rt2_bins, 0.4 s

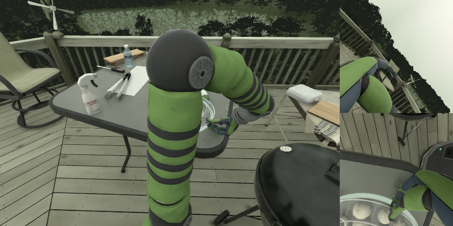R 24 -637 1034, 84 -36 -40, -36 17 -92, 0, tips 15 34 146, 21 48 144, 7 49 144. L 491 82 1318, 24 -97 -2, -96 -24 -12, 118, tips 15 27 141, 23 -110 144, 6 -110 144. Camera 1 -80 1517, 28 -72 -63, -93 -36 0

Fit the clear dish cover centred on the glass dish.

0 127 128 127 133 141 129 255 126 128 128 129 129 128 128 128 128 128 128 128 128 128 128 0 128 128 128 128 128 128 128 128 128
